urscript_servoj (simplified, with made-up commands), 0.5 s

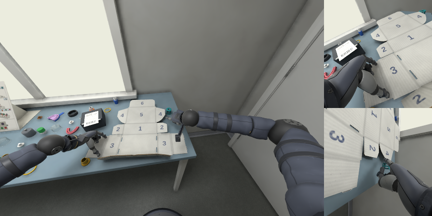R joints 72 44 -88 112 31 -69 21, 570 -175 43, 34 -47 -81, 71 69 -10, 0, tips 30 83 87, 27 144 97, 5 41 64, -10 37 59, -21 38 55. L joints 28 74 -46 116 59 -42 45, 484 287 15, -2 -31 -95, -100 6 0, 63, tips 17 7 124, 15 -99 125, 6 -43 74, -10 -41 66, -22 -40 59. Torso joints 630. Base. Camera 130 -11 551, 76 -8 -65, -10 -99 0
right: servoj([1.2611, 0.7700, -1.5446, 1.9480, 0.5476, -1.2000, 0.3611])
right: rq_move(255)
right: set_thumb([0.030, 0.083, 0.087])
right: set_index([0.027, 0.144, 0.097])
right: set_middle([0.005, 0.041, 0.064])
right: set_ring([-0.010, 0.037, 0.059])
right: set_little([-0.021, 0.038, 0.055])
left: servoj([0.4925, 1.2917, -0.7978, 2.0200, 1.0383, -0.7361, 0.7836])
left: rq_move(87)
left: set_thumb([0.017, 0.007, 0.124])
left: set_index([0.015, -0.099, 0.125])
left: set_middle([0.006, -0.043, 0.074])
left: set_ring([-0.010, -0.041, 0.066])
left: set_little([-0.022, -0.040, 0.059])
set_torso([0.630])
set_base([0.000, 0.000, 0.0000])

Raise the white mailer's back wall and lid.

right: servoj([1.2547, 0.7470, -1.5461, 1.9102, 0.5472, -1.1871, 0.3528])
right: set_ring([-0.010, 0.038, 0.059])
right: set_little([-0.021, 0.038, 0.056])
left: servoj([0.4500, 1.2708, -0.8195, 1.9971, 0.9714, -0.6872, 0.8076])
left: rq_move(127)
left: set_thumb([0.008, -0.006, 0.125])
left: set_index([0.015, -0.096, 0.126])
left: set_little([-0.021, -0.040, 0.059])
set_torso([0.628])
set_base([0.000, 0.000, -0.0004])
